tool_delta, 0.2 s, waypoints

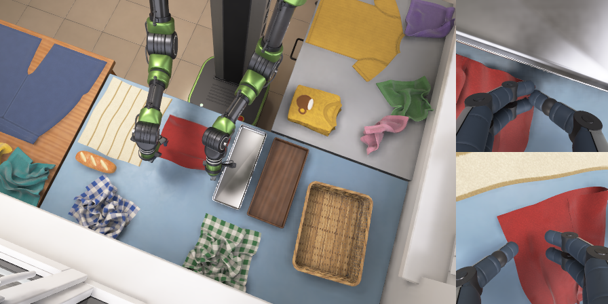R -275 1195 300, 11 95 29, 46 -30 83, 32, tips 0 -25 146, 12 24 147, -12 24 147. L -45 1230 215, 0 100 0, -12 0 -99, 0, tips 0 5 142, 12 -6 144, -12 -5 144. Base. Camera 1268, 1 97 23, 100 -1 0

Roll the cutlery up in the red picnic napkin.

R500500500500500500499t500500500i500499500m500499500 L500489476500500500501t500493497i500505497m500505498
